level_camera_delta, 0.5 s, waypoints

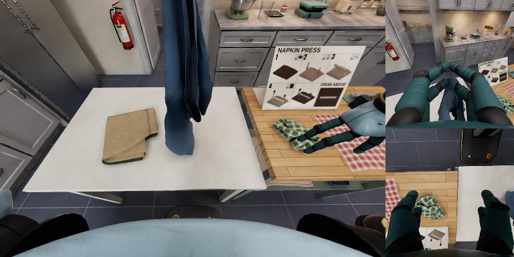R 371 308 169, 0 100 0, -100 0 0, 112, tips 19 -66 131, 19 66 131, -19 66 131, -19 -66 131. L -29 -45 345, 31 26 91, 95 0 -33, 0, tips 19 4 131, 19 -6 132, -19 -9 130, -19 4 131. Base. Head 0 54. Camera 601, 0 81 58, 100 0 0

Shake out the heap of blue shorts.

R501499500500500500500 L498500500500500499500t500475484i500538470m500533477r500465472 B500500500 E499500
